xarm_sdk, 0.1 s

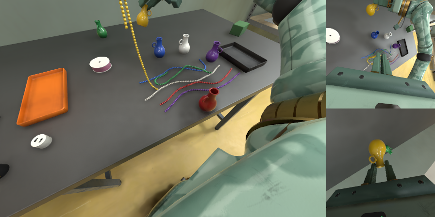R 758 -349 142, 69 44 -57, -15 86 49, 24. L 545 -160 250, 18 -65 -74, -64 -65 41, 4. Camera 269 -44 271, 43 -35 -83, -63 -78 0
right.set_servo_cartesian([757.6, -349.5, 141.6, 139.3, 41.3, 160.1])
right.set_gripper_position(185)
left.set_servo_cartesian([545.1, -160.4, 249.8, 151.0, -32.5, -28.3])
left.set_gripper_position(31)

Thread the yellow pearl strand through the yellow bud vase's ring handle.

right.set_servo_cartesian([732.7, -324.8, 134.3, 134.7, 37.3, 156.3])
right.set_gripper_position(0)
left.set_servo_cartesian([544.5, -160.5, 260.8, 149.4, -32.7, -25.6])
left.set_gripper_position(3)
